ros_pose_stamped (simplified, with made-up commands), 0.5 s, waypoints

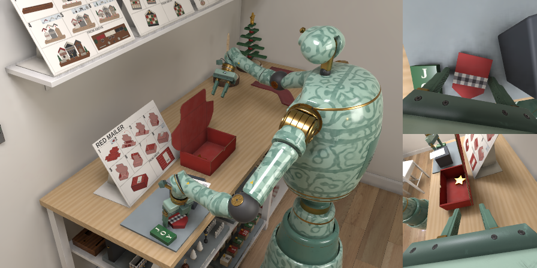R 611 -242 225, 0 71 -71, 100 0 0, 43. L 422 421 26, 19 -8 -98, -36 -93 1, 90. Base. Camera -242 1354 1143, 43 -72 -54, -86 -52 1
right_pose: {position: {x: 0.6113, y: -0.2419, z: 0.2247}, orientation: {x: -0.654, y: -0.652, z: -0.272, w: 0.271}}
right_gripper: {position: 0.0431}
left_pose: {position: {x: 0.4220, y: 0.4207, z: 0.0258}, orientation: {x: 0.978, y: -0.181, z: 0.104, w: 0.024}}
left_gripper: {position: 0.0903}
base: {forward: 0.0000, left: 0.0000, turn_left: 0.000}

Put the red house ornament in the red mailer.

right_pose: {position: {x: 0.6114, y: -0.2421, z: 0.2247}, orientation: {x: -0.654, y: -0.652, z: -0.272, w: 0.271}}
left_pose: {position: {x: 0.4215, y: 0.4208, z: 0.0410}, orientation: {x: 0.977, y: -0.184, z: 0.104, w: 0.024}}
left_gripper: {position: 0.0627}
